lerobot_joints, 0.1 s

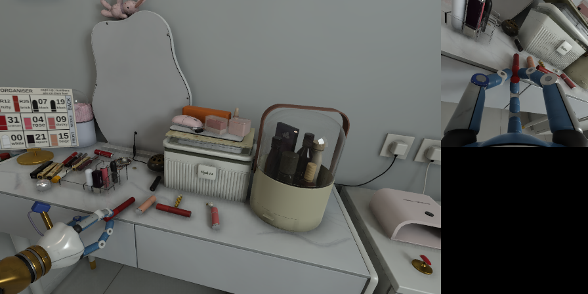R joints 118 117 54 122 -15 11 -30, 477 -89 12, 88 45 -12, 46 -89 1, 13, tips 0 -13 147, 13 7 146, -13 8 146. Torso joints 502. Base. Camera 370 -594 419, 63 67 -39, 75 -65 9
{"j1.pos": 117.9, "j2.pos": 116.7, "j3.pos": 54.0, "j4.pos": 122.2, "j5.pos": -14.5, "j6.pos": 10.5, "j7.pos": -30.1, "grip.pos": 9, "thumb_x.pos": 0.0, "thumb_y.pos": -13.1, "thumb_z.pos": 146.7, "index_x.pos": 13.0, "index_y.pos": 7.4, "index_z.pos": 146.2, "middle_x.pos": -12.7, "middle_y.pos": 7.6, "middle_z.pos": 146.4, "t1.pos": 502.2, "forward.pos": 0.0, "left.pos": 0.0, "turn_left.pos": 0.0}

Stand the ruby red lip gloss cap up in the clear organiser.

{"j1.pos": 115.0, "j2.pos": 110.1, "j3.pos": 55.4, "j4.pos": 127.0, "j5.pos": -12.5, "j6.pos": 4.8, "j7.pos": -26.9, "grip.pos": 0, "thumb_x.pos": 0.0, "thumb_y.pos": -9.3, "thumb_z.pos": 145.2, "index_x.pos": 7.6, "index_y.pos": 4.2, "index_z.pos": 143.9, "middle_x.pos": -7.3, "middle_y.pos": 4.2, "middle_z.pos": 144.1, "t1.pos": 502.4, "forward.pos": 0.0, "left.pos": 0.2, "turn_left.pos": 0.0}
